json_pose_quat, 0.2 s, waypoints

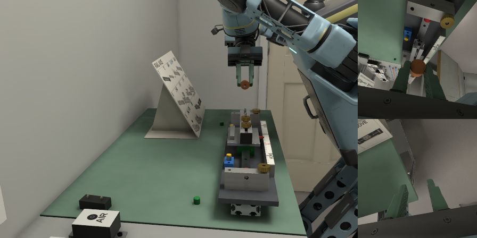R 369 -380 1068, 0 0 -100, -13 -99 0, 36. L 314 90 1061, -2 65 -76, -100 -3 0, 26. Base. Camera 326 1205 1268, 17 -94 -28, -98 -17 -3
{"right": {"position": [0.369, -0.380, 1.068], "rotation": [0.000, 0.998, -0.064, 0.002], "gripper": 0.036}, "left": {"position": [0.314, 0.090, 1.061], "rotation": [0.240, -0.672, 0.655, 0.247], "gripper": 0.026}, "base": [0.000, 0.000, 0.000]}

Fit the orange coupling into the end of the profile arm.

{"right": {"position": [0.370, -0.380, 1.067], "rotation": [0.001, 0.998, -0.062, 0.001]}, "left": {"position": [0.313, 0.089, 0.975], "rotation": [0.239, -0.670, 0.659, 0.244], "gripper": 0.000}}
